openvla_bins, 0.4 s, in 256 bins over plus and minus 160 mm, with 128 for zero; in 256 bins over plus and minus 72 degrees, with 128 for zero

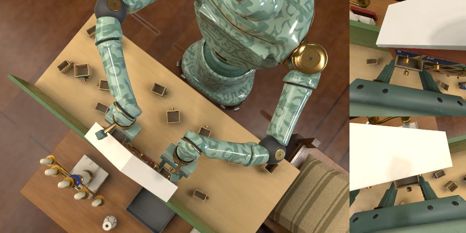R -183 58 1072, -22 37 90, -79 -62 6, 53. L -18 194 1099, -34 52 78, -79 -61 7, 59. Base. Camera 1335, 0 -10 -100

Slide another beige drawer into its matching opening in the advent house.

127 129 128 128 128 128 157 127 130 128 128 128 128 171 128 128 128
